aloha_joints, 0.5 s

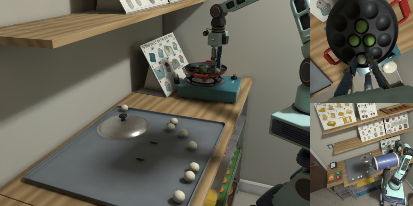R joints 32 34 40 89 -23 66 -2, 554 -39 155, -1 0 -100, 26 -97 0, 32. Torso joints 353. Base. Camera -445 1084 595, 74 -55 -39, -60 -80 -2
[0.561, 0.587, 0.694, 1.560, -0.397, 1.146, -0.041, 0.23, 0.353, 0.000, 0.000, 0.000]

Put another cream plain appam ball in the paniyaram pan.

[0.560, 0.589, 0.693, 1.562, -0.398, 1.143, -0.040, 0.28, 0.353, 0.000, 0.000, 0.000]
